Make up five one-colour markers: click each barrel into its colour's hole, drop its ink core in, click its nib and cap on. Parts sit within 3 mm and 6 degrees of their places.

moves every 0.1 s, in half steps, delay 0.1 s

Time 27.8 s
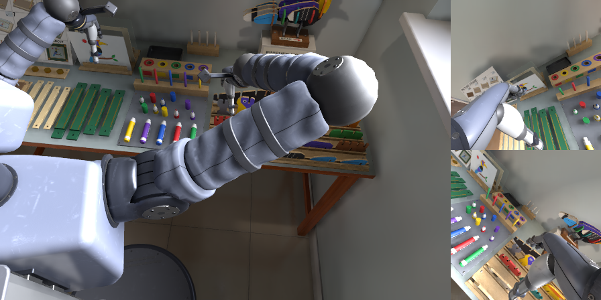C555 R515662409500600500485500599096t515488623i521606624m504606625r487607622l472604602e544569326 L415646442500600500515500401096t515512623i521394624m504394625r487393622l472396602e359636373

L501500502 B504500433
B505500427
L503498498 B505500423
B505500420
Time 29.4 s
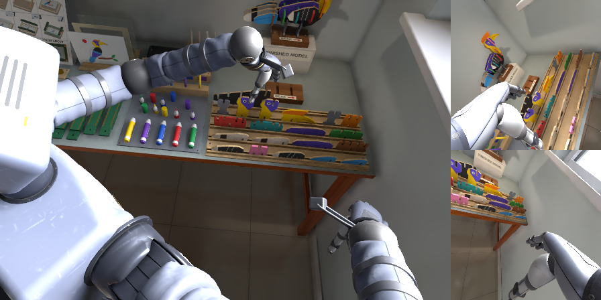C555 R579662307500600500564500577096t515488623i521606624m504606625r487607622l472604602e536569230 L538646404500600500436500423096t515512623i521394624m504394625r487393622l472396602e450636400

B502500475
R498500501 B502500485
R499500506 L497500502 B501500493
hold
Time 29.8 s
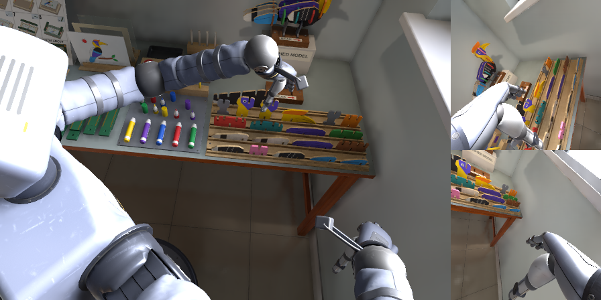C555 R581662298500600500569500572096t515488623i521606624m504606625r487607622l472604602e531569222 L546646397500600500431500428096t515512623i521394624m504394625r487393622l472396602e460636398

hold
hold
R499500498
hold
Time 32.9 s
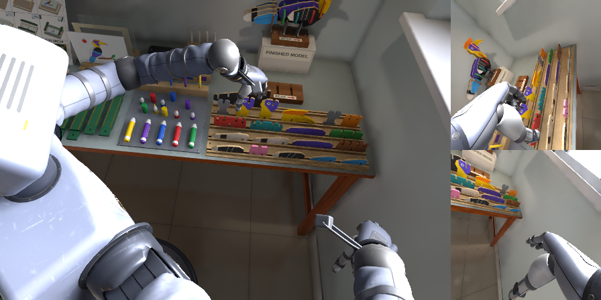C555 R580661298500600500569500572096t515488623i521606624m504606625r487607622l472604602e531569222 L523659403498600500418498443042t515494625i515418626m506456574r490460566l478461560e433648414

L407550523500522503500t500489500i500512500
L408550524497522502500t500490500i500511500
L408550524497522502500t500491500i500506500
L410550523498524504500t500490500i500504500
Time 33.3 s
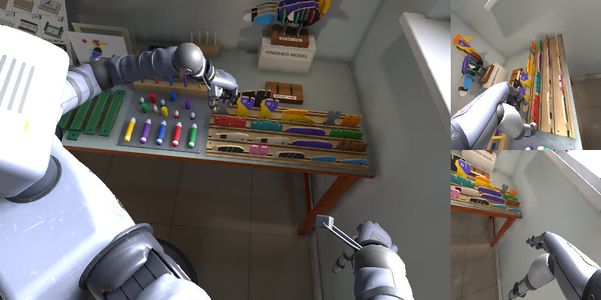C555 R580662298500600500569500572096t515488623i521606624m504606625r487607622l472604602e531569222 L506668407497600500411497455024t515483625i515430626m506456574r490460566l478461560e415653418

L408550522500524503500t500496499i500508498
L410550523500522503500t502479494i504524492m500500498r500499498l501499498
L408550524498522504500t500497499i500503499m499500500r500499500l501500500
L410550523497522502500t501482495i502512495m500500498r500499499l500500498
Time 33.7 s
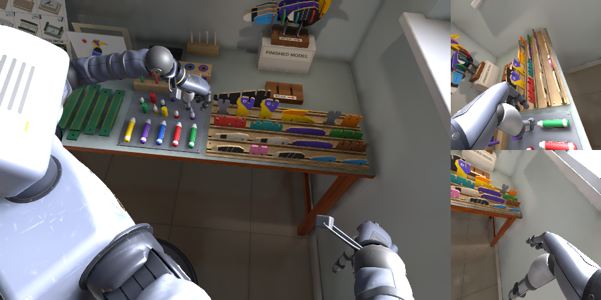C555 R580662298500600500569500572096t515488623i521606624m504606625r487607622l472604602e531569222 L484680413495600500404495473000t516467622i518448622m506456573r490460565l479461559e384654417

L408550522498522501500t499507503i497486504m500500501r500500501l500500501
L408550522500522503500
L410548523500522503500
L410550523500522503500
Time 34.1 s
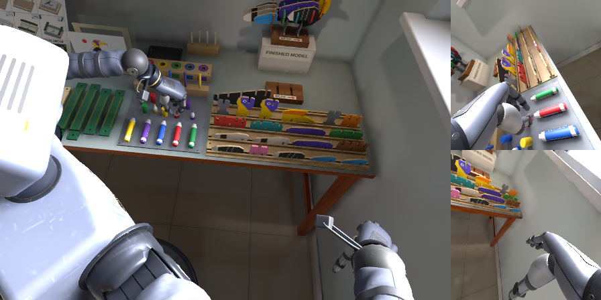C555 R580662298500600500569500572096t515488623i521606624m504606625r487607622l472604602e531569222 L466690417493600500401493487005t515468624i516439624m506456574r490460565l479461559e366648414

L411548522498522501500
L424542519498520501500
L442532516500514503500
L466520508500508503500
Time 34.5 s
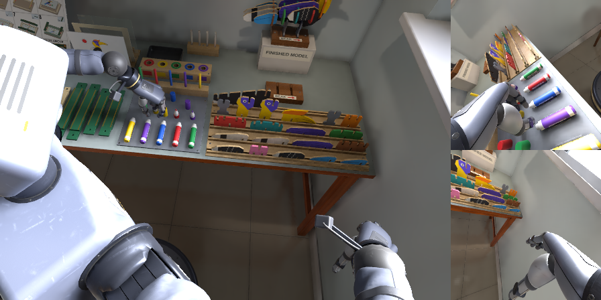C555 R580661298500600500569500572096t515488623i521606624m504606625r487607622l472604602e531569222 L447700422492600501400492504011t515472625i515435625m506456574r490460566l479461560e350634409

L485508504
L494502502500502500500
hold
hold
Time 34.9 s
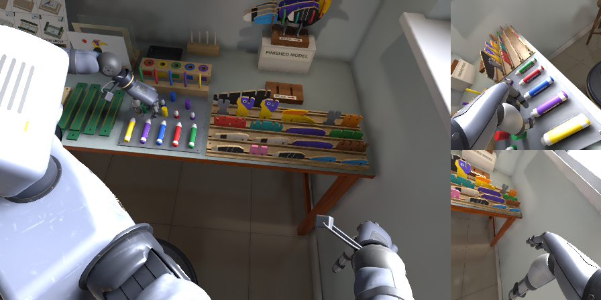C555 R580662298500600500569500572096t515488623i521606624m504606625r487607622l472604602e531569222 L443702423492600501401492507011t515472625i515435625m506456574r490460566l479461560e349633408

hold
hold
L500518500
L500534500
L498538501498502501500
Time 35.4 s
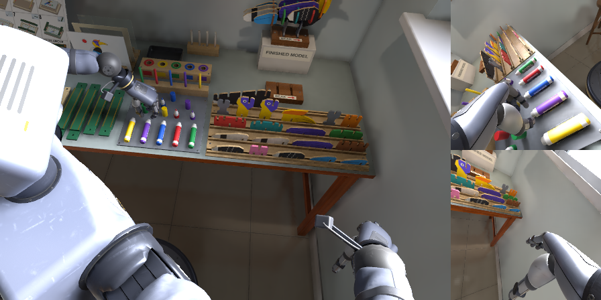C555 R580662298500600500569500572096t515488623i521606624m504606625r487607622l472604602e531569222 L443703423492600501401492507011t515472625i515435625m506456574r490460566l479461560e349634408

L498530501
L501520502
L501510502
L498506501
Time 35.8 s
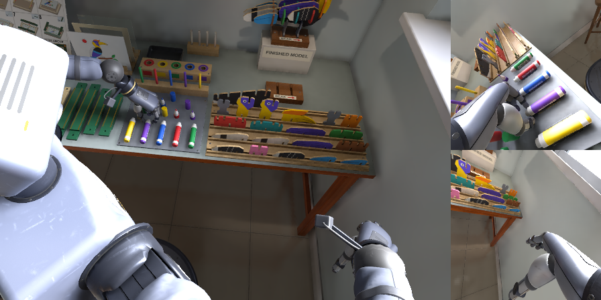C555 R580661298500600500569500572096t515488623i521606624m504606625r487607622l472604602e531569222 L443710423491600500401491508010t515472625i515437625m506456574r490460566l479461560e350637408

Li500497501
hold
Li499496501
Li499495501
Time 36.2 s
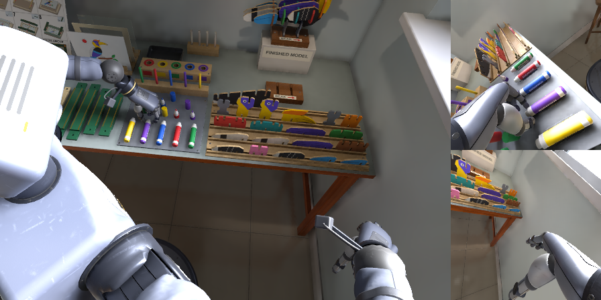C555 R580662298500600500569500572096t515488623i521606624m504606625r487607622l472604602e531569222 L443710423492600500401492508011t515472625i516436625m506456574r490460566l479461560e350637408

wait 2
Lt500494500i500502501
Li500503501
Lt500494500
Lt500494500i501506500
L496506501t500500499i501507500
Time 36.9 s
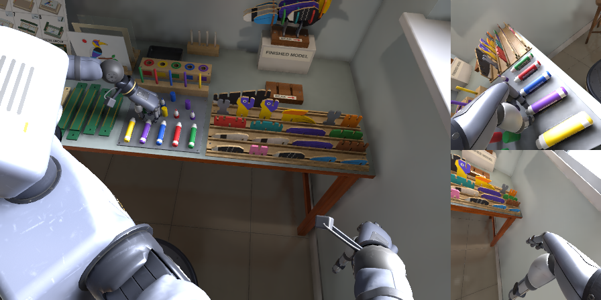C555 R580662298500600500569500572096t515488623i521606624m504606625r487607622l472604602e531569222 L444709423492600500401492508005t515467625i516438626m506456574r490460566l479461560e350637408

Lt500500499i500506499
Lt500497499i500503499l500500499
Lm500500499r500500499
Li500501499
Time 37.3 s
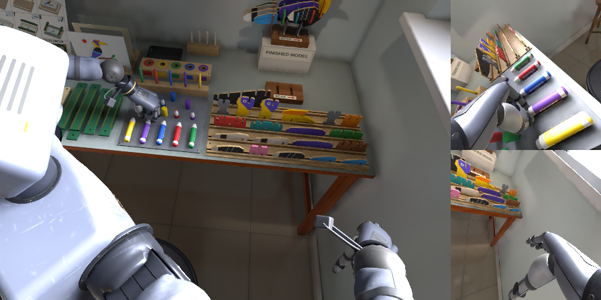C555 R580662298500600500569500572096t515488623i521606624m504606625r487607622l472604602e531569222 L444709423492600500401492508004t515468625i516442626m506456574r490460566l479461560e350637408

hold
hold
hold
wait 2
L498494501496498501500
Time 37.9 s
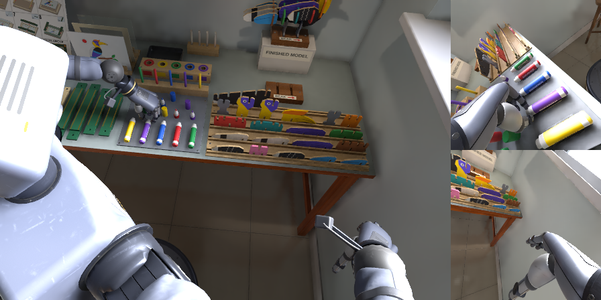C555 R580662298500600500569500572096t515488623i521606624m504606625r487607622l472604602e531569222 L443710423492600500401492508003t515466625i516441626m506456573r490460565l479461559e350637408

L497476500487496502500
L499456498478494501500
L498448491474492499500
L498450484474492499500
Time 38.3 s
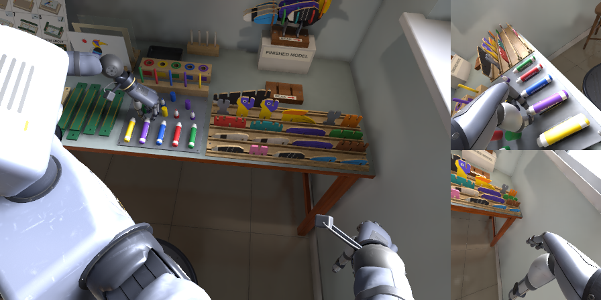C555 R580662298500600500569500572096t515488623i521606624m504606625r487607622l472604602e531569222 L443705423491599491401491506003t515466625i516441626m506456573r490460565l479461559e350636409

L498452477472492499500
L495458471472494499500
L495464466472494496500
L496472465475496496500
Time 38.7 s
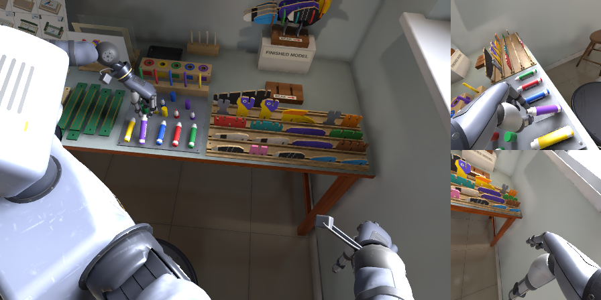C555 R580661298500600500569500572096t515488623i521606624m504606625r487607622l472604602e531569222 L442694416493595469400494502003t515466625i516441626m506456573r490460565l479461559e348631408

L497480470480496497500
L499490478486498498500
L499496488492498499500
L499498496
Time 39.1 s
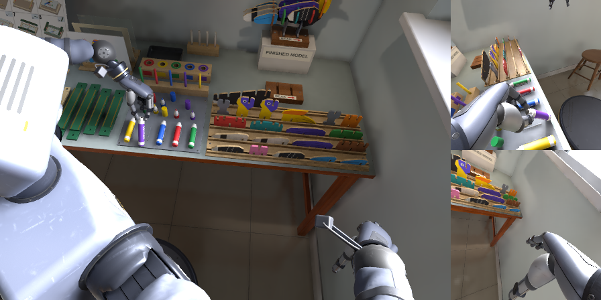C555 R580662298500600500569500572096t515488623i521606624m504606625r487607622l472604602e531569222 L442690410496590457400496500003t515466625i516441626m506456573r490460565l479461559e347629408

hold
hold
hold
Lt501493498i501505498m500500498r500500498l500500498
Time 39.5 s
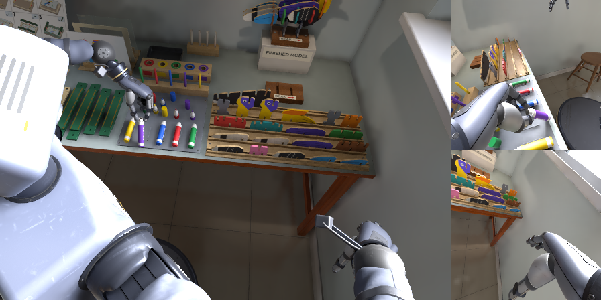C555 R580662298500600500569500572096t515488623i521606624m504606625r487607622l472604602e531569222 L442690410496590456400496500003t515466625i516441626m506456573r490460565l479461559e347629408

L501494502t501492498i501507498m500500497r500500497
L504466505t501492498m500500497l501499497
L508434514503496500500m500500497r500500497
L521418534508490501500m500500497r500500497l501499498
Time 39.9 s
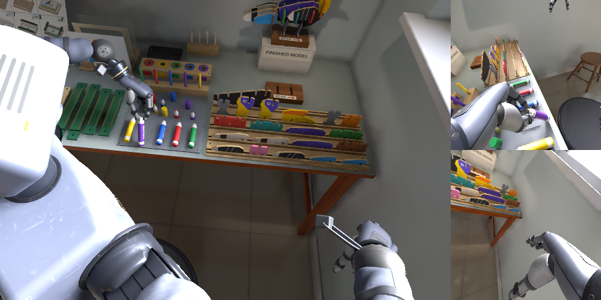C555 R580662298500600500569500572096t515488623i521606624m504606625r487607622l472604602e531569222 L442687410496590456400496500002t515465624i516441625m506456571r490460562l478461557e347628408

L535418556512484503500m500500497l500500498
L544428572516480505500e539528525
L549438581516476505500m500500497r500499499l500499498
L552448586519476506500
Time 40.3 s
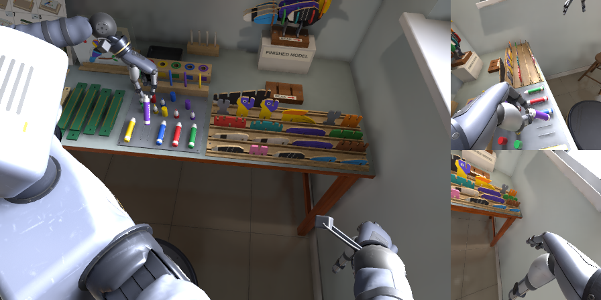C555 R580661298500600500569500572096t515488623i521606624m504606625r487607622l472604602e531569222 L449670421499593464401494489002t515465625i516441626m506456568r490460560l479460554e351630411

L555456586521476504500t501491497i501508497r500499499
L556462588521474504500t502490497i502510497m500500498r499499498l500500499
L556468591522474506500t502488496i502511496
L557476592522474506500t502487496i502512496m500499498l500499498
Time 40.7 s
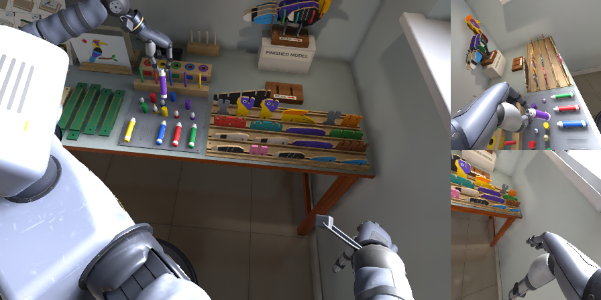C555 R580661298500600500569500572096t515488623i521606624m504606625r487607622l472604602e531569223 L460660440501597477405494470001t515465624i516441625m506456565r490459558l479459553e366636418

L560482593522474506500t502486495i502514495r500499498
L561488594522472506500t501485495
L560496595524472505500r500499499
L558506594525474506500
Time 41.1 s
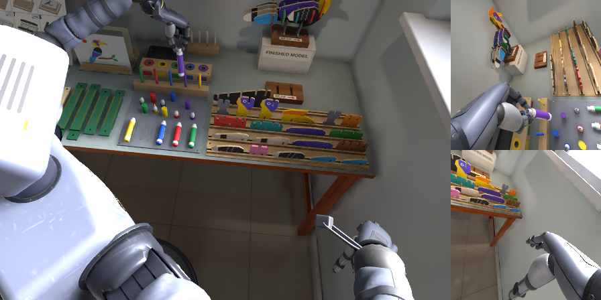C555 R580662298500600500569500572096t515488623i521606624m504606625r487607622l472604602e531569223 L474655464499600494414496448001t515464624i516441625m507455563r490458556l478458551e389637425

L558518594523474508500t502486495e580490507
L556538588522474506500e577496502
L549556578521478504500e568506497
L534572555515486504500
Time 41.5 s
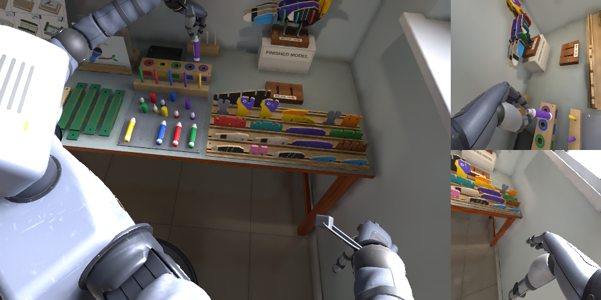C555 R580662298500600500569500572096t515488623i521606624m504606625r487607622l472604602e531569223 L486660483494600508426501433001t515464624i516441625m507455563r490457556l478458551e406635425

L519574531508492501500
L508562517506496501500
L503540510t502488496i502512496m500500499
L501524504t502492498i501508498
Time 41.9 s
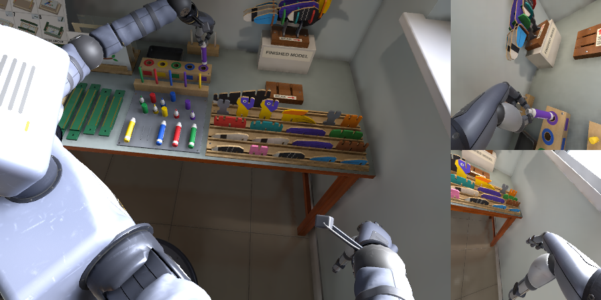C555 R580662298500600500569500572096t515488623i521606624m504606625r487607622l472604602e531569223 L490672490493599513430504429001t515464624i516441625m507455563r490457556l478458551e410639424

L500514500t502494498i501507498m500501500r500500501l500501501
L500506500t501494498m500501502
hold
Lt500493498i501507498r500500501l501500501
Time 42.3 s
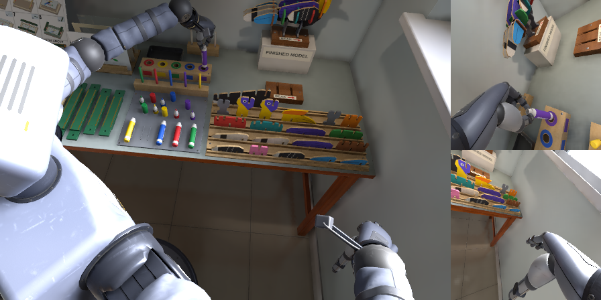C555 R580662298500600500569500572096t515488623i521606624m504606625r487607622l472604602e531569223 L490676490492599514430504429002t516465624i516441626m507456564r490457557l478459552e410640423

hold
hold
hold
hold
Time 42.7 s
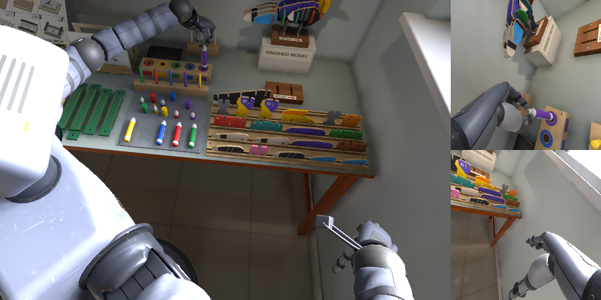C555 R580662298500600500569500572096t515488623i521606624m504606625r487607622l472604602e531569223 L490676490492599514430505429002t515465624i516441626m507456564r490457558l479459552e410640423

hold
L499502498501500502500
L499502498505500504500
L500502500506500505500
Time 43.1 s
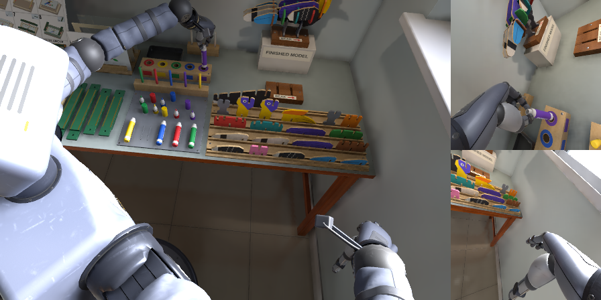C555 R580662298500600500569500572096t515488623i521606624m504606625r487607622l472604602e531569223 L490676490492599514430504429002t515465624i516441626m507456564r490457558l479459552e410640423

L500502500506500505500
L500500497506500505500
L500502497506500505500
L500506500
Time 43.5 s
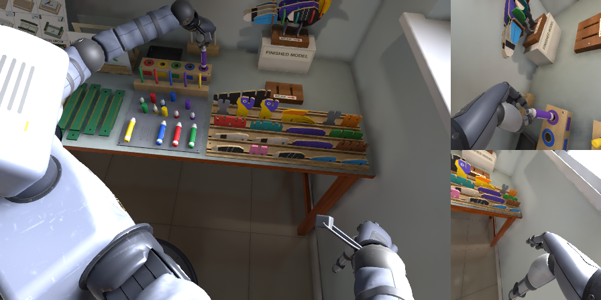C555 R580662298500600500569500572096t515488623i521606624m504606625r487607622l472604602e531569223 L490676490488597519430505429002t515465624i516441626m507456564r490457558l479459552e410641423

L500512500
L500518500
L500522500
L500516500
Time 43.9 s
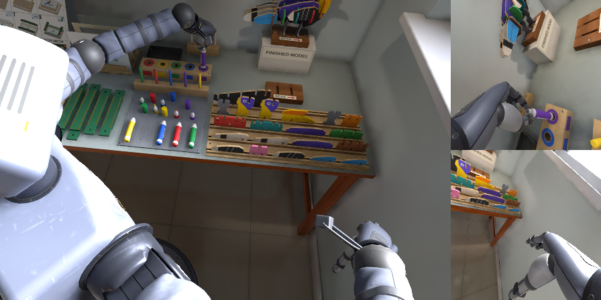C555 R580662298500600500569500572096t515488623i521606624m504606625r487607622l472604602e531569223 L490679490487597520429505429002t515465624i516441626m507456564r490457558l479459552e410642423

hold
hold
hold
L499510498t501492498i501508497
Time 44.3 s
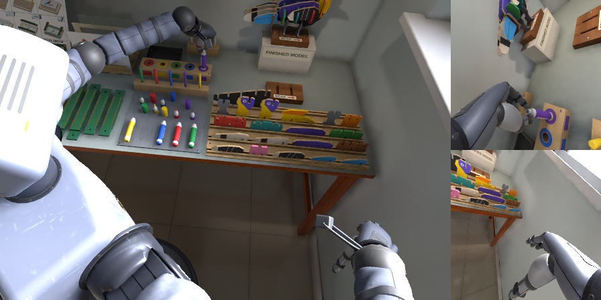C555 R580662298500600500569500572096t515488623i521606624m504606625r487607622l472604602e531569223 L490681490487597520429505429002t515465624i516441626m507456564r490457558l479459552e410642423

L500520500
L500526500r500500499
L499530498t501491498i501509498m500500499l500500499
L496536498t502489497i502511497
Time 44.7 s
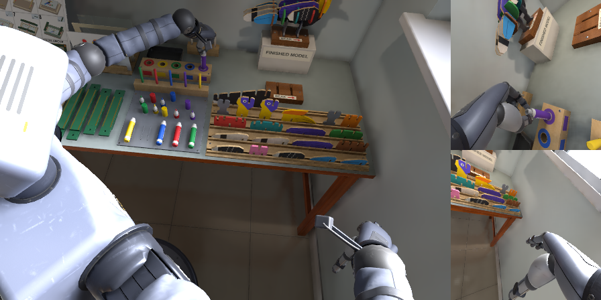C555 R580661298500600500569500572096t515488623i521606624m504606625r487607622l472604602e531569223 L490684490487597521429506429001t514465624i516441625m507456565r490457557l479459552e410644422

L496536498t503488496i502513496m500499499
L493544498t504487496i503515495r500499499
L493550500t503485495i503516494
L494540502t503483494i503518493m500500499
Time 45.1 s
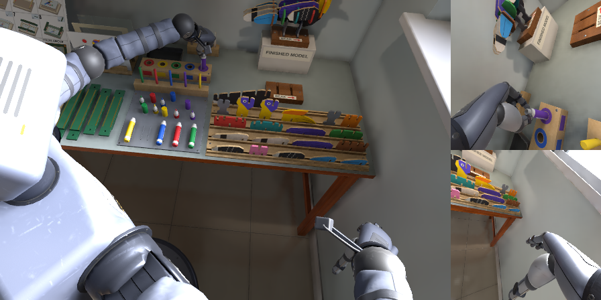C555 R580661297500600500569500572096t515488623i521606624m504606625r487607622l472604602e531569223 L490686489488597521429507429001t514464624i516441626m507455563r490457557l478459551e410645422

hold
L494530499
hold
L496528501t503488496i502514495
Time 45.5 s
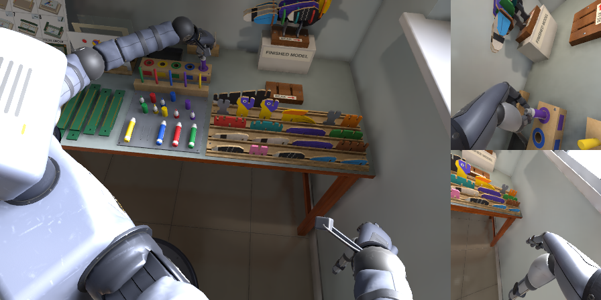C555 R580662298500600500569500572096t515488623i521606624m504606625r487607622l472604602e531569223 L490688489489597522429508430000t513463624i516440625m507455563r490457556l478459551e409646422

L497512502t501496499i501505499
L498496504t500501500i500499500
L501494504t500502500i500498500
L501490502t500503500i500497500
L498464497t500503500i500496500
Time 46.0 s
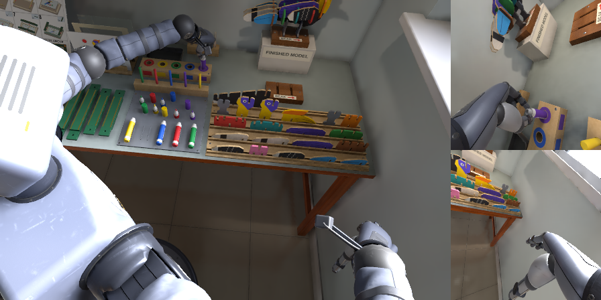C555 R580662298500600500569500572096t515488623i521606624m504606625r487607622l472604602e531569223 L490687490487597520429505429004t513466624i516439626m507455562r490457556l478459551e410645422

L494438489498502501500t501506500i499496500m500501505r500502503l500501502e488470511
L483434468496512501500m500501504r500501503l501502505
L468446441493522500500m500501508r500502506l500501504
L458474421490528503500t501501501m500500505r500501503
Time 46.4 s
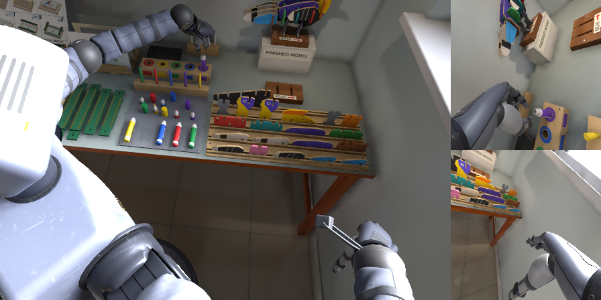C555 R581662298500600500569500572096t515488623i521606624m504606625r487607622l472604602e531569223 L489677487487597520427504432010t514471624i515434626m507456566r490458559l478460553e406641424

L455500414490532503500l500500502
L455522411488534501500t501500500m499500502r500500502
L455534411487534502500m499500502
L456540413487532502500m500500502r500500502l500500502
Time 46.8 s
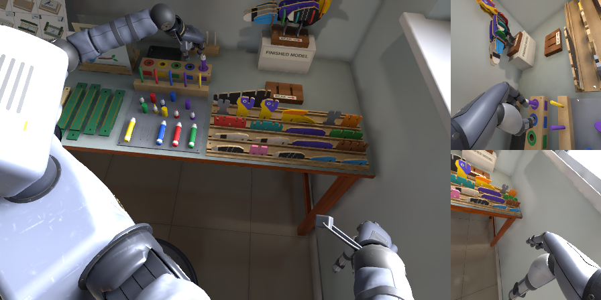C555 R580662298500600500569500572096t515488623i521606624m504606625r487607622l472604602e531569223 L478676467490598515412499452012t515472625i515434626m506456571r490459563l478460557e386643422

L458542414488532501500m500500502r500500502
L459546416488530501500m500500502
L458548419488530501500r500500502l501500501
L460552420488530501500r500501501e447492483
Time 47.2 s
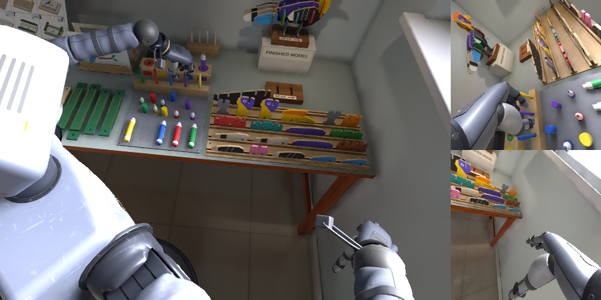C555 R580661298500600500569500572096t515488623i521606624m504606625r487607622l472604602e531569223 L470685449492599510404495473012t515472624i515434626m506457573r490459565l478460559e372643418

L460552420488530501500e452488483
L461554422490530503500
L462552423490528503500
L469546436491522502500
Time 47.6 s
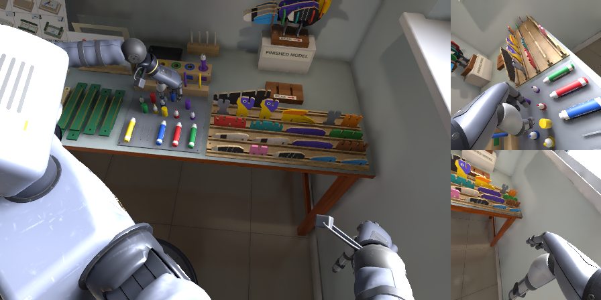C555 R580661298500600500569500572096t515488623i521606624m504606625r487607622l472604602e531569223 L462695434492600505401492493012t515472624i515434626m506457574r490460566l479460559e364641416

L477536452493516500500
L487522472496510501500
L493510488497506500500
hold
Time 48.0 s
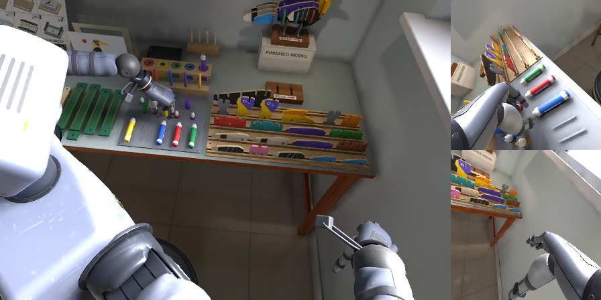C555 R580662298500600500569500572096t515488623i521606624m504606625r487607622l472604602e531569223 L457703423492600501401492507012t515472624i515434626m506457574r490460566l479460559e360641413

L499500498
L500500500
hold
hold
hold
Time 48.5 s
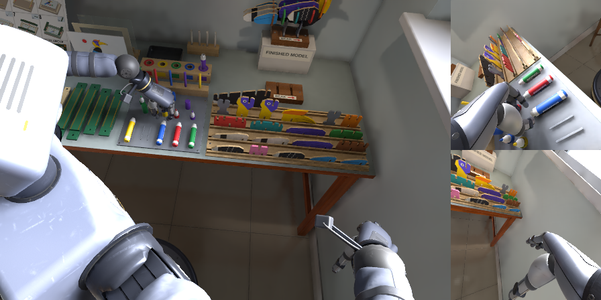C555 R580662298500600500569500572096t515488623i521606624m504606625r487607622l472604602e531569223 L457703422492600501401492508012t515472624i515434626m506457574r490460566l479460559e360641413

L500526500500500503500
L500546500t500496500i501506500
L500538500
L501516502t500496500i501507500
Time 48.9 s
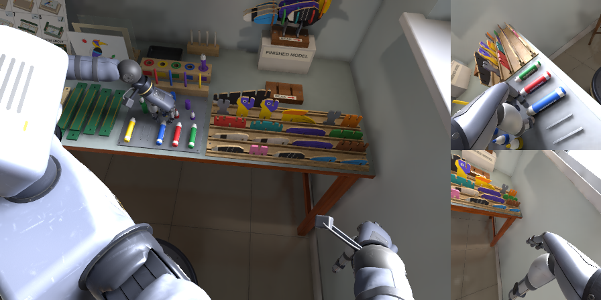C555 R580662298500600500569500572096t515488623i521606624m504606625r487607622l472604602e531569223 L457709422491600500401491508007t515469624i516438626m506457574r490460566l479460559e361644413

Lt500496500i500506500
Lt500496500i500506500
Lt500499500i500503499
Lm500500499
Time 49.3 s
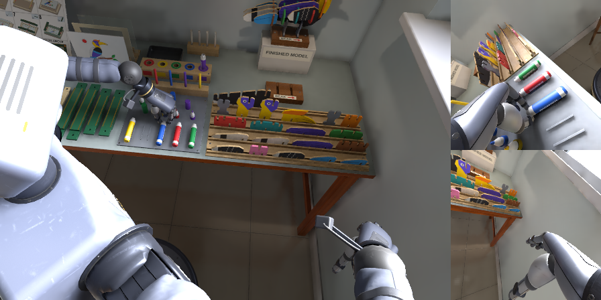C555 R580662298500600500569500572096t515488623i521606624m504606625r487607622l472604602e531569223 L457709422491600500401491508003t515468625i516442626m506457574r490460566l479460559e361644413

Lr500500499l500500499
L497500500498500501500
L497484500491498502500m500500499
L499464498483494500500
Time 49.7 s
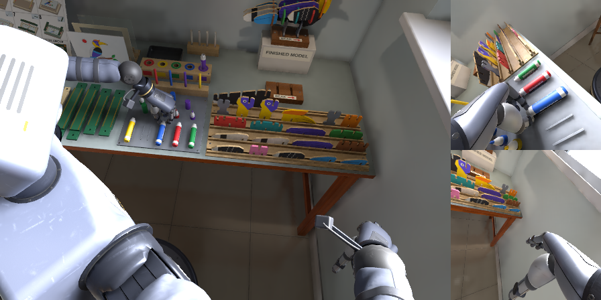C555 R580662298500600500569500572096t515488623i521606624m504606625r487607622l472604602e531569223 L457709422491600498401491507004t515468625i516442626m506456573r490460565l479460558e361644413

L499450496477492500500
L498448487473492501500
L497450480472492499500
L496456475473494498500
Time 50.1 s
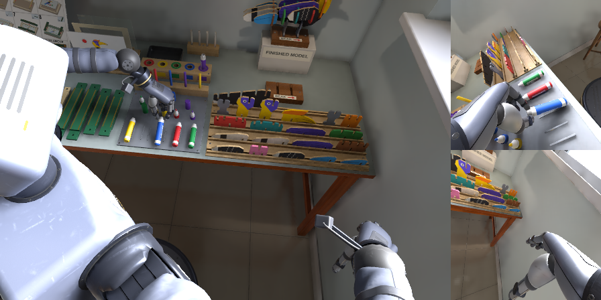C555 R580662298500600500569500572096t515488623i521606624m504606625r487607622l472604602e531569223 L457699420491598481400492503004t515468625i516442626m506456573r490460565l479460558e360641414

L497460470472494496500
L496468465472494496500
L497476467478496497500
L497486472483498498500
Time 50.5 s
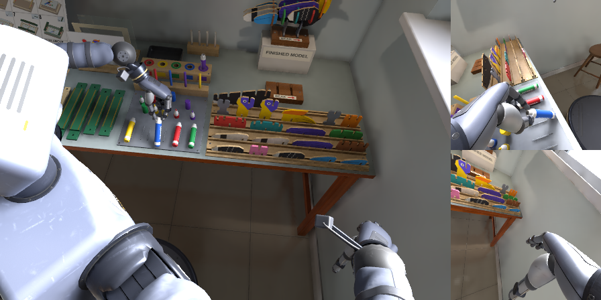C555 R580661298500600500569500572096t515488623i521606624m504606625r487607622l472604602e531569223 L456691411496592461400495500004t515468625i516442626m506456573r490460565l479460558e358639413

L497492482489498498500
L500496493
hold
hold
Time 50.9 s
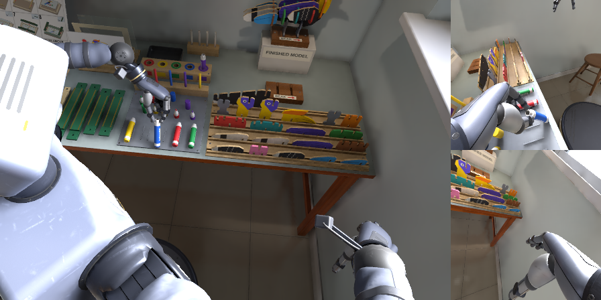C555 R580662298500600500569500572096t515488623i521606624m504606625r487607622l472604602e531569223 L456689409496590456400496499004t515468625i516442626m506456573r490460565l479460558e357638413

hold
Lt501494498i501504499r500499499
L500494500t501489497i501509497m500500497r500499498l500500498
L500466503t501485495i502513495r500500497
L500434507500498500500i502514495m500500497r500500497l501500498
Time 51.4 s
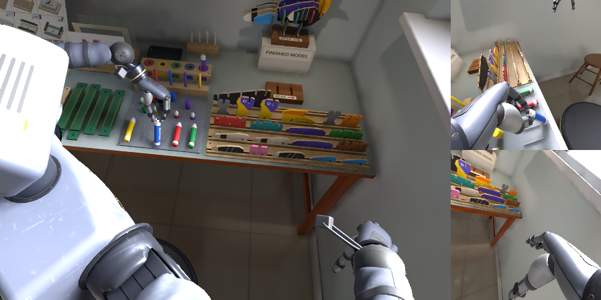C555 R580662298500600500569500572096t515488623i521606624m504606625r487607622l472604602e531569223 L456687409496590456400496500002t515466624i516443625m506456571r490459563l479460557e357637413

L506414521504494502500m500500497r500500497l501499498
L511406537508490501500t502487496m500500497r500500497l501499498
L515412559512484503500m500500497l500500498
L518426574514478505500m500500497r500500497l500500498
